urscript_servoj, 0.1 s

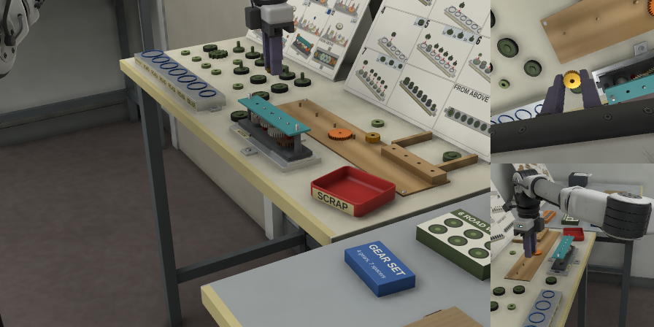R joints -73 100 88 98 80 90 -33, 719 205 95, 0 -1 -100, 14 -99 1, 23. Torso joints 567. Camera 479 -1052 508, 13 89 -43, 98 -17 -6
servoj([-1.2713, 1.7410, 1.5394, 1.7080, 1.3905, 1.5740, -0.5828])
rq_move(201)
set_torso([0.567])

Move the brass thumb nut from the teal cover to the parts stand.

servoj([-1.2584, 1.6994, 1.5491, 1.6680, 1.4348, 1.5757, -0.0944])
rq_move(221)
